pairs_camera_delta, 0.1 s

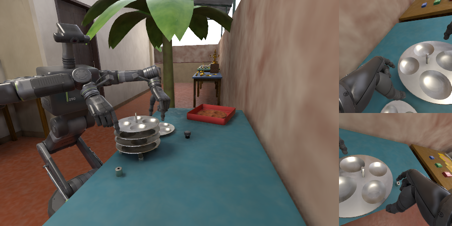R -226 57 719, 20 89 42, 64 21 -74, 55, tips 13 -1 124, 14 95 125, 6 44 73, -10 41 65, -21 40 59. L -61 13 850, -13 98 16, -64 -21 74, 55, tips 15 1 124, 15 -95 125, 6 -44 74, -10 -40 66, -21 -40 59. Base. Camera 407, -3 -95 -30

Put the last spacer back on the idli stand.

R: position x=+0 y=-11 z=-12 rotation rx=+0.6 ry=-0.6 rz=-0.6 grip=-1 thumb thumb_x=+2 thumb_y=+2 thumb_z=+0 index index_x=+1 index_y=-3 index_z=+0 middle middle_x=+0 middle_y=+0 middle_z=+1 ring ring_x=+0 ring_y=+0 ring_z=+0 little little_x=+0 little_y=+0 little_z=+1 | L: position x=+2 y=-23 z=+3 rotation rx=-0.1 ry=-1.8 rz=-1.1 grip=+1 thumb thumb_x=+0 thumb_y=+1 thumb_z=+0 index index_x=+0 index_y=-1 index_z=+0 middle middle_x=+0 middle_y=+0 middle_z=+0 ring ring_x=+0 ring_y=+0 ring_z=+0 little little_x=+0 little_y=+0 little_z=+0 | base forward=+0 left=+0 turn_left=+0.0
